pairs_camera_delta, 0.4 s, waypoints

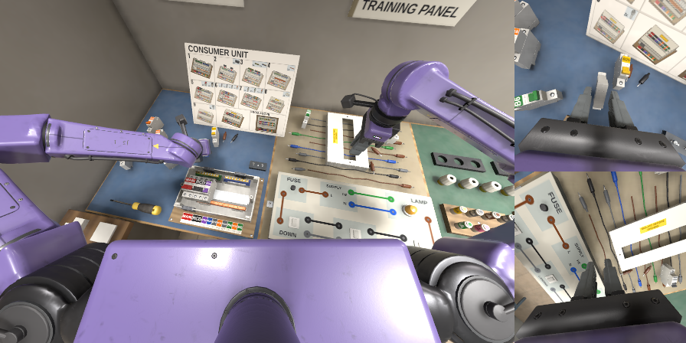R 296 -72 514, 1 44 90, 36 -84 41, 18. L -209 -94 649, -8 -20 98, 99 -11 6, 33. Base. Head 0 64. Camera 620, 0 -44 -90

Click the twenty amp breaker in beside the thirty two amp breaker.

L: position x=-2 y=-3 z=+13 rotation rx=+0.0 ry=+0.1 rz=+0.0 | base forward=+0 left=+0 turn_left=+0.0
